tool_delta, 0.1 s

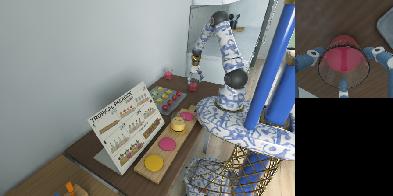R 354 611 1238, 0 100 0, -95 0 31, 75, tips 0 -46 147, 39 23 146, -39 23 147. Base. Camera 691, -2 52 85, 100 4 0

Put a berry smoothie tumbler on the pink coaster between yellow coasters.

R500500493500500500485t500517497i480488495m520488494 B500500500
